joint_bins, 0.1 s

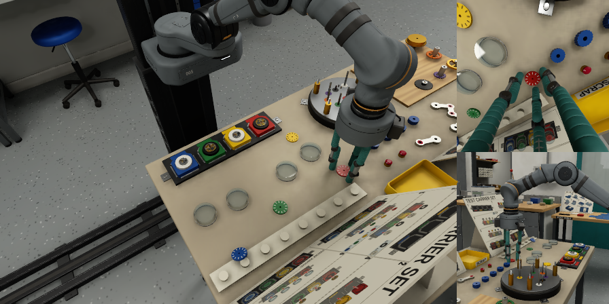R joints -21 11 49 67 -20 76 -20, 661 142 14, -1 1 -100, -14 99 1, 42. Torso joints 702. Base. Camera 906 -279 616, -58 27 -77, 51 86 -8

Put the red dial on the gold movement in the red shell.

129 127 128 129 128 128 125 59 128 128 128 128
